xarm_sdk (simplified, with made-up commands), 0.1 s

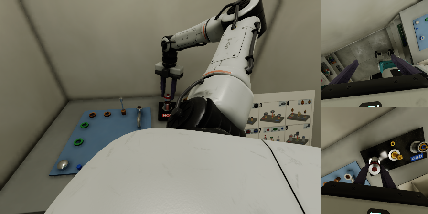R 162 -715 992, 1 0 -100, -94 33 -1, 42. L 316 198 1378, 0 0 -100, 0 -100 0, 128. Base. Head -79 37. Camera 86 -86 1390, 15 -79 -60, -98 -18 0
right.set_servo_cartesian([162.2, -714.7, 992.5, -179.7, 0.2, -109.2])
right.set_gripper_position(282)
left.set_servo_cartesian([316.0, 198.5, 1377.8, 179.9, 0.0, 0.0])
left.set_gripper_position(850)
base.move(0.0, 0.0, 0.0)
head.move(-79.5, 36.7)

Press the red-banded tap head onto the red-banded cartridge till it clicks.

right.set_servo_cartesian([162.3, -714.7, 982.5, -179.7, 0.2, -109.3])
right.set_gripper_position(217)
left.set_servo_cartesian([316.1, 198.4, 1377.7, 179.9, 0.0, 0.0])
